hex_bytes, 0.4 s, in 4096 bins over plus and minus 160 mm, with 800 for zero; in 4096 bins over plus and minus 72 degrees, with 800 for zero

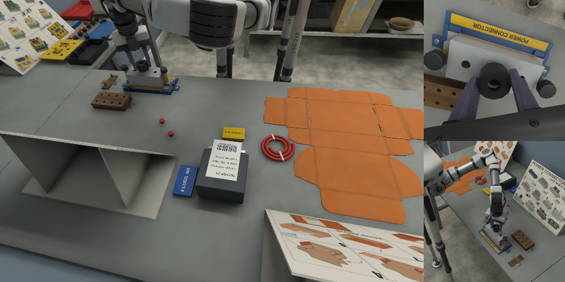R -289 420 669, 0 100 0, 95 0 31, 41. Base. Camera 524, -6 81 59, 100 7 0

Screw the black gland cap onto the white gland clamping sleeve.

7FF8018347FE801895B89800800800
